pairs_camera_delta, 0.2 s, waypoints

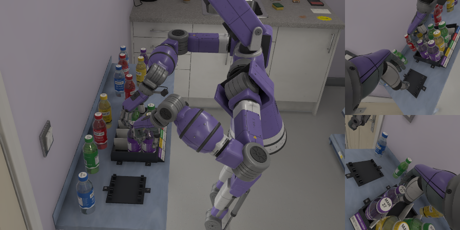R -156 34 1517, -4 82 57, -90 22 -37, 24, tips 15 28 124, 23 67 125, 6 67 125, -10 43 56. L -88 94 1315, -3 81 58, 83 34 -44, 39, tips 15 -20 125, 24 -74 126, 6 -74 125, -10 -40 66. Base. Camera 1082, 3 -82 -58

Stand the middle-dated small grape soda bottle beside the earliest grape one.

R: position x=+0 y=+1 z=+2 rotation rx=+0.1 ry=+0.0 rz=+0.0 grip=-14 thumb thumb_x=+0 thumb_y=+5 thumb_z=-1 index index_x=+0 index_y=-3 index_z=-1 middle middle_x=+0 middle_y=-3 middle_z=-1 ring ring_x=+0 ring_y=+0 ring_z=+0 | L: position x=+0 y=+0 z=+0 grip=+1 thumb thumb_x=+0 thumb_y=+0 thumb_z=+0 index index_x=+0 index_y=-1 index_z=+0 middle middle_x=+0 middle_y=-1 middle_z=+0 ring ring_x=+0 ring_y=+0 ring_z=+0 | base forward=-1 left=+0 turn_left=+0.0
